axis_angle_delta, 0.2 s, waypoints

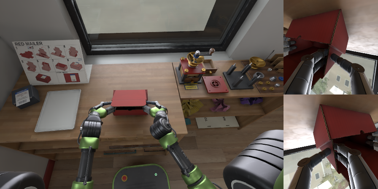R 495 -77 104, 77 44 -46, -40 90 19, 0, tips 0 -7 142, 12 7 147, -12 6 145. L 512 122 105, 68 -57 -46, 55 81 -19, 0, tips 0 7 142, 12 -6 147, -12 -7 145. Base. Camera 99 -7 819, 54 -6 -84, -10 -99 0

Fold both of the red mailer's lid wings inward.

right position: 0.0 0.1 0.2; rotation: 0.09 0.97 0.24 2.0; thumb: 0.0 1.6 -0.7; index: 0.0 -2.5 -1.6; middle: 0.0 -1.6 -0.9
left position: 0.0 -0.1 0.1; rotation: 0.22 0.95 -0.24 2.0; thumb: 0.0 -1.5 -0.6; index: 0.0 2.7 -1.8; middle: 0.0 1.2 -0.6
base: 0.0 0.0 0.0
